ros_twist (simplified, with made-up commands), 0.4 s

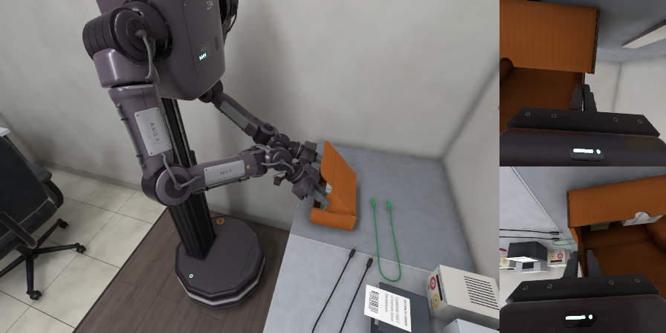R 512 -52 122, 77 0 -64, 1 100 1, 16. L 509 145 111, 97 1 -24, -1 100 -1, 2. Base. Camera 492 -628 753, -29 69 -66, 94 34 -5

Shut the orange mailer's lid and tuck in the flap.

right_twist: {linear: {x: -0.076, y: 0.007, z: 0.155}, angular: {x: -0.54, y: 0.21, z: 0.59}}
right_gripper: {position: 0.056}
left_twist: {linear: {x: -0.001, y: 0.000, z: 0.000}, angular: {x: 0.00, y: 0.00, z: 0.00}}
left_gripper: {position: 0.000}
cmd_vel: {linear: {x: 0.000, y: 0.000}, angular: {z: 0.000}}
